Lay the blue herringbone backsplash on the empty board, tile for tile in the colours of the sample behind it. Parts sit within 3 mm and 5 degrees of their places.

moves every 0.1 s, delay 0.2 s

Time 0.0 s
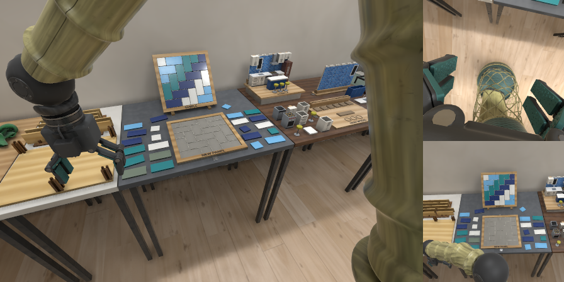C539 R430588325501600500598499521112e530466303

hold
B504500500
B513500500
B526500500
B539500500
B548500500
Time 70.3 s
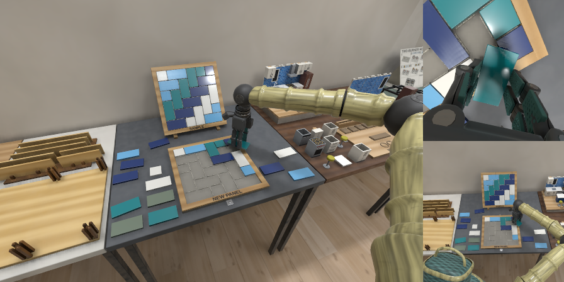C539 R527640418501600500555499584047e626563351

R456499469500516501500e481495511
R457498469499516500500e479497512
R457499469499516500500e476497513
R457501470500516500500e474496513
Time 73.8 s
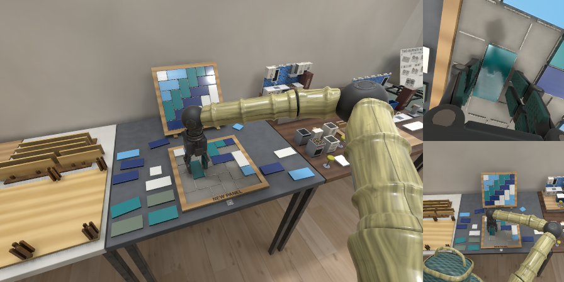C539 R485643388500600500592500540056e601559363

R523494536500494500500e513502495
R525498541500494500500e510503496
R527500542501494499500e508504497
R527500542501493499500e506504498
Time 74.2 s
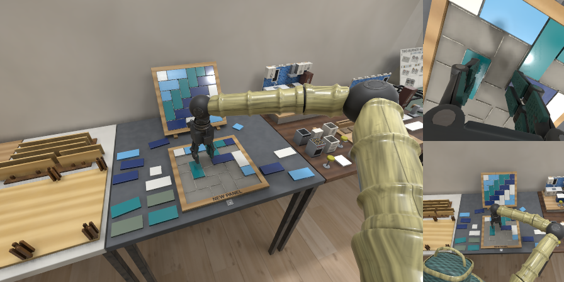C539 R494640401500600500587500549056e606560361

R527500543501493500500e506505498
R527501543500494500500e503504499
R527500543500494500500e501504500
R527499543501493499500e499504501
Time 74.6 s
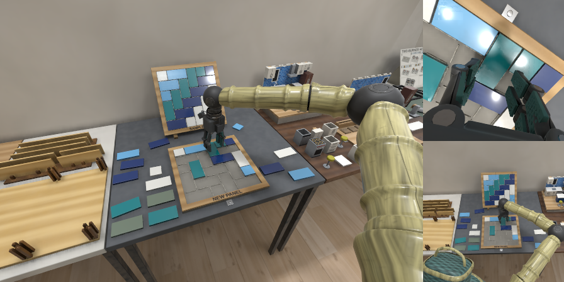C539 R505639420500600500582500557056e609562360

R527499542501493499500e497505502
R527500543501494500500e495505503
R527501543501494500500e493506504
R527501543501493499500e490508505
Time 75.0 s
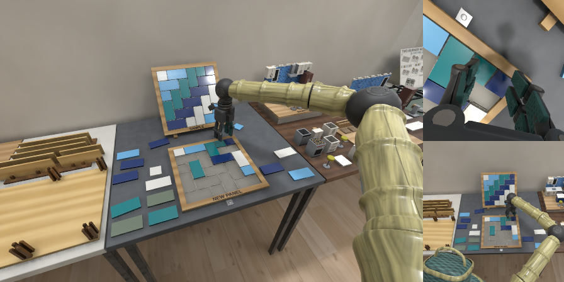C539 R517639439500600499576501565056e607564361

R526503542501493499500
R524505540501494500500
R522507536501494500500
R519508531501493499500
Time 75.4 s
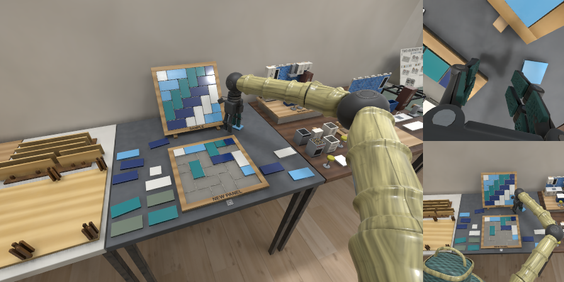C539 R529640457500600499569501572056e602567363

R513507522501493499500
R507505513501494499500
R503502506
R500500502501499500500e500503500
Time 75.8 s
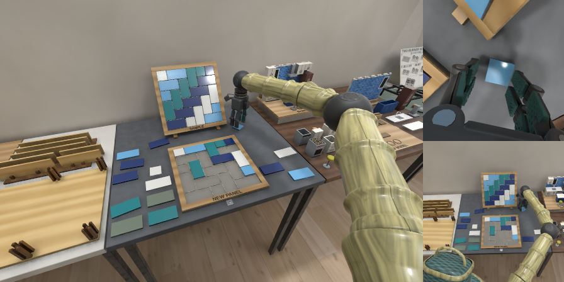C539 R536644469500600499561501579056e595570366

Re502505500
R499500499
hold
hold
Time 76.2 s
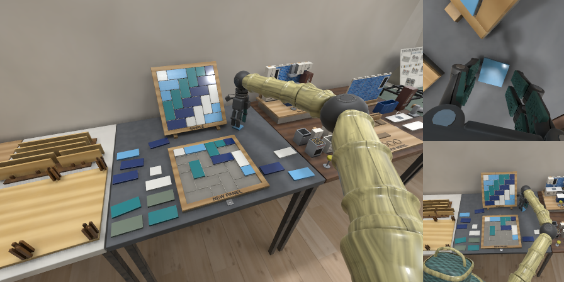C539 R537645470500600500560500580056e596572366

hold
R500507500
R500515499500499500500
R499516499
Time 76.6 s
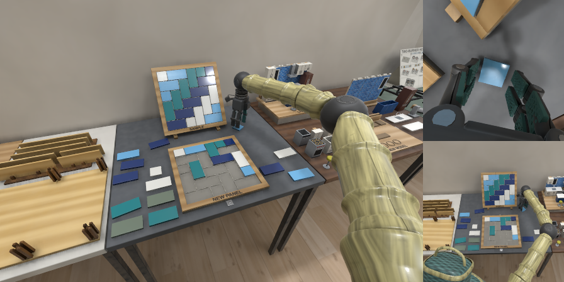C539 R537645470500600500560500580056e595573366

R499510500
hold
R500500499
R500499499501500500485
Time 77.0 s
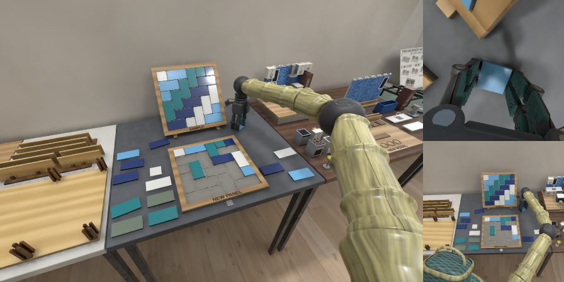C539 R537651470500600500559500581056e595575366

hold
R499499500
hold
hold
